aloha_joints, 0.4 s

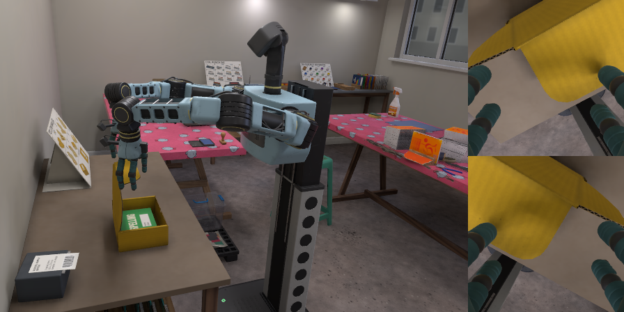R joints 95 24 -88 67 102 -92 106, 561 -102 256, -7 17 -98, 46 -87 -18, 80, tips 18 -47 131, 19 49 131, -19 49 131, -19 -49 131. L joints 111 20 -115 65 -55 80 -80, 562 100 257, -7 -16 -98, -46 -87 18, 85, tips 19 49 131, 19 -52 131, -19 -49 131, -19 48 131. Torso joints 691. Base. Camera 704 1200 729, -37 -86 -34, -93 37 6
[1.932, 0.354, -2.012, 1.142, -0.961, 1.394, -1.401, 0.76, 0.019, 0.049, 0.131, 0.019, -0.052, 0.131, -0.019, -0.049, 0.131, -0.019, 0.048, 0.131, 1.656, 0.424, -1.530, 1.164, 1.781, -1.602, 1.845, 0.72, 0.018, -0.047, 0.131, 0.019, 0.049, 0.131, -0.019, 0.049, 0.131, -0.019, -0.049, 0.131, 0.691, 0.000, 0.000, 0.000]

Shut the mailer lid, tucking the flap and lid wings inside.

[1.794, 0.120, -1.958, 0.529, -0.872, 1.582, -1.613, 0.74, 0.018, 0.049, 0.131, 0.019, -0.049, 0.131, -0.019, -0.049, 0.131, -0.019, 0.049, 0.131, 1.660, 0.174, -1.480, 0.583, 1.815, -1.682, 1.607, 0.73, 0.018, -0.049, 0.131, 0.019, 0.049, 0.131, -0.019, 0.050, 0.131, -0.019, -0.048, 0.131, 0.692, 0.000, 0.000, -0.001]
